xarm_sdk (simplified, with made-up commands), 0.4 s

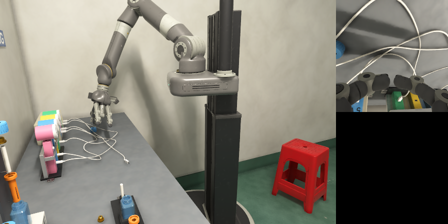R 547 -59 80, 24 32 -91, -53 84 15, 5, tips 0 -16 157, 30 125 157, 0 13 160, -30 125 157. Base. Camera 234 1105 462, -6 -96 -28, -100 7 -4
arm.set_servo_cartesian([546.6, -59.4, 79.9, 170.5, 22.0, -151.4])
arm.set_gripper_position(29)
arm.move_thumb(0.0, -15.5, 157.3)
arm.move_index(30.3, 124.5, 157.2)
arm.move_middle(0.0, 13.0, 160.0)
arm.move_ring(-30.3, 124.6, 157.2)
base.move(0.0, 0.0, 0.0)

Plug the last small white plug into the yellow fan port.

arm.set_servo_cartesian([487.8, 36.3, 74.6, 172.1, 21.7, -124.3])
arm.move_thumb(0.0, -15.3, 157.2)
arm.move_index(30.3, 124.5, 157.3)
arm.move_middle(0.0, 12.7, 159.8)
arm.move_ring(-30.3, 124.5, 157.2)
base.move(-0.1, 0.0, 0.0)
